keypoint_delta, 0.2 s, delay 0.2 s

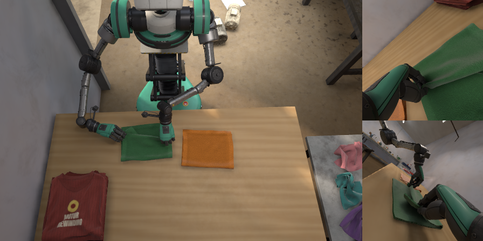R -317 1333 494, 63 75 -19, 73 -66 -18, 0, tips 15 41 125, 23 53 126, 4 51 126, -13 47 122, -27 49 109. L -89 1344 477, -2 100 8, -8 -8 99, 2, tips 16 -40 123, 21 -58 125, 4 -57 125, -13 -53 122, -28 -55 110. Base. Camera 2176, 0 92 40, 100 0 0

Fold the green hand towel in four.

R500501501499501502499501502t501517494i498488496m500495498r500500500 L500501502501500496500500505t500490496i500507498m500502499r500499500l500499500 B500500500
